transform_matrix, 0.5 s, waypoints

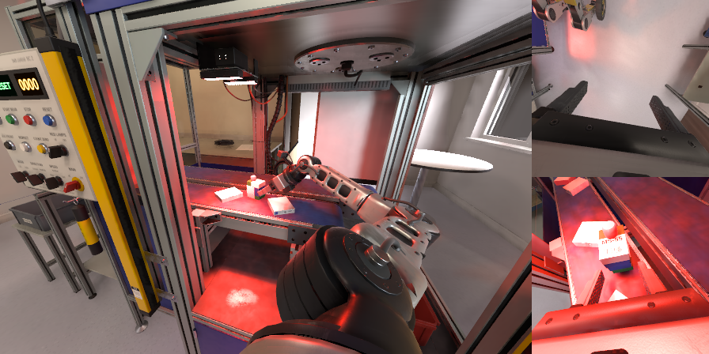R 286 -681 945, 76 -19 -62, -24 -97 0, 60. L 304 461 1109, 0 0 -100, 0 100 0, 110. Base. Head -70 21. Camera 71 -87 1241, 32 -88 -36, -94 -34 0
right matrix: 0.599 -0.238 0.765 0.286 -0.144 -0.971 -0.190 -0.681 0.788 0.003 -0.616 0.945; gripper: 0.060
left matrix: -1.000 -0.002 0.004 0.304 -0.002 1.000 -0.002 0.461 -0.004 -0.002 -1.000 1.109; gripper: 0.110
base: 0.000 0.000 0.000
head: -1.222 0.368

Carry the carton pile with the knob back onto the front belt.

right matrix: 0.601 -0.242 0.762 0.310 -0.147 -0.970 -0.192 -0.686 0.786 0.003 -0.619 0.920
left matrix: -1.000 -0.002 0.004 0.304 -0.002 1.000 -0.002 0.461 -0.004 -0.002 -1.000 1.108
base: 0.001 0.000 0.000
head: -1.221 0.368
